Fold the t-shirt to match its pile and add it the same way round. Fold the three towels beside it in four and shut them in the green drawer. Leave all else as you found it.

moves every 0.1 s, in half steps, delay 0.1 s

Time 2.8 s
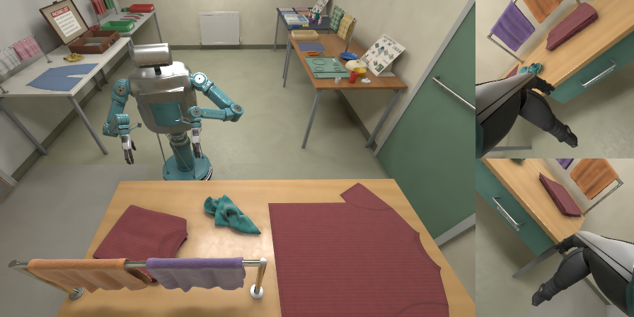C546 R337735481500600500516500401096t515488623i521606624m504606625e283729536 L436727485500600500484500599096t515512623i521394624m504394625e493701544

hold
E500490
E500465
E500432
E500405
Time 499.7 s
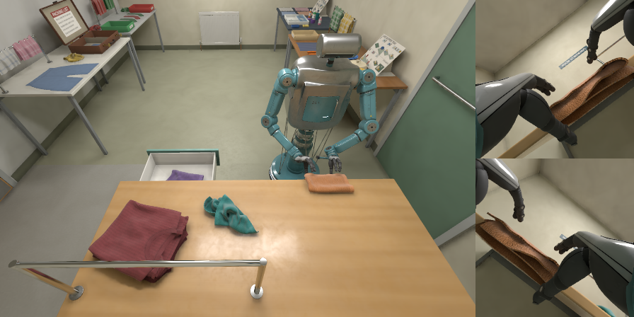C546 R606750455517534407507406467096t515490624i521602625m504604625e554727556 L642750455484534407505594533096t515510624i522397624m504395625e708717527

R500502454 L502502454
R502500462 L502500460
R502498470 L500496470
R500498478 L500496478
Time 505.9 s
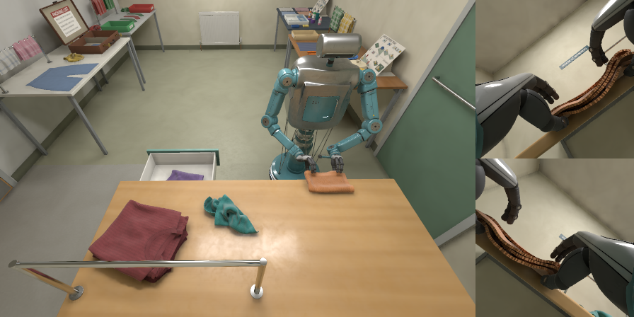C546 R606743453516534407506406466042t515518625i521575626m504575626e553727559 L643743453484534407506594534041t515481624i521425625m504424625e712715526

Lt500501500i500499500
Li500499500
Lt500501500i500500501
R500498498 L500498498
R500498496t500501500i500498500m500498500 L500498494t500499500i500501500e500494492
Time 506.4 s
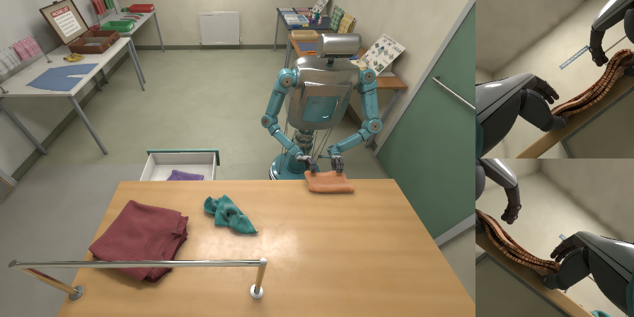C546 R606743453516534407506406466042t515518625i521575626m504575626e553727559 L643743453484534407506594534042t515481624i521425625m504425625e712715526

R500498492500498498500t500503499i500497499 L502498492t500497500i500502499
R500500490t500501500i500498500 L500498490t500499500i500502499
R500502488 L500500488t500497500i500503500m500504500
R500504488t500506499i500495499m500497499 L500502486t500497500i500503500
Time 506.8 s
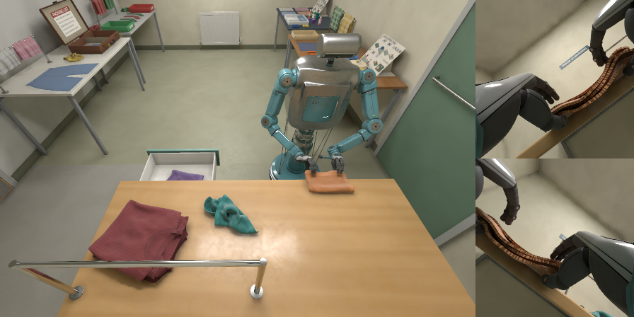C546 R606743451517534408506406466038t516520624i521573625m504573626e553727557 L643743451484534407506594534039t515480624i521427625m504425625e711714525

R500504490t500503500i500497500m500496500 L500506488t500496500i500504500m500504500
R500506494t500504500i500495500m500495500 L500506492t500496500i500504500m500504500
R498508498t499503500m500495500 L500506498t500496500i500504500m500504500
R498506500t499503500i500495500m500495500 L502506500t500496500i500504500m500504500
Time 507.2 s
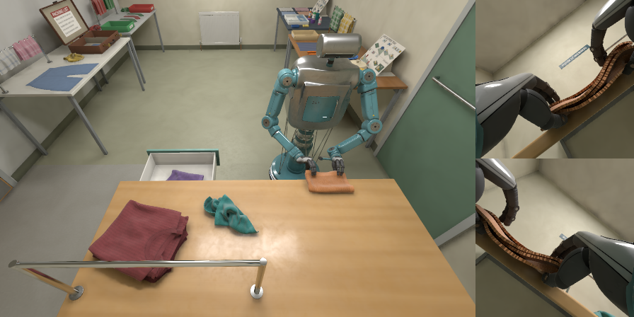C546 R606744449517534407506406467032t516523624i521569625m504570625e554727555 L643744449484534407506594534031t515476624i521431625m504429625e710714524

R500504500t500504500i500495500m500495500 L500506502t500496500i500504500m500504500
R500504500 L500504502t500496500i500503500m500504500
R500504502t500504500 L500504502t500498499i500501500m500500501
Rt500501500 Lt500491498i500505499m500502500
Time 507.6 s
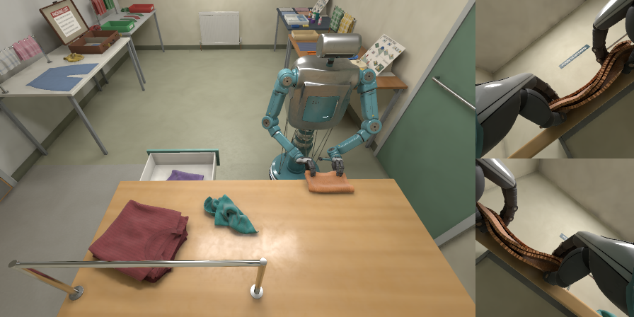C546 R606745449517534407506406466022t515527624i521564625m504564625e554727555 L643745450484534407506594534022t516472624i521436625m504434625e710714525

Rt500508498i500494498m500496499 L500500500t501485495i500509497m500504498
Rt501515496i500489497m500494498 Lt501485496i500510497m500505498
Rt501513496 Lt501490497
Rt501514496i500490497m500494498 Lt501489496i499509497m500504499
